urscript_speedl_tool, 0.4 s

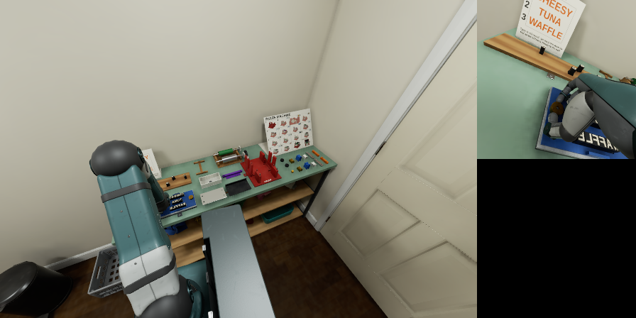R -418 781 485, -25 97 -4, -15 0 99, 14, tips 17 27 106, 18 66 108, 7 45 62. Base. Head -105 41. Camera 797, 0 66 75, 100 0 0

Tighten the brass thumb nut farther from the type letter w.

speedl(in_tool([0.000, 0.000, 0.000, 0.00, 0.00, 0.00]), a=5)
rq_move(185)
set_thumb([0.000, -0.016, 0.000])
set_index([-0.002, 0.012, 0.000])
set_middle([0.000, -0.002, 0.021])
set_base([0.000, 0.000, -0.002])
set_head([0.00, 0.00])
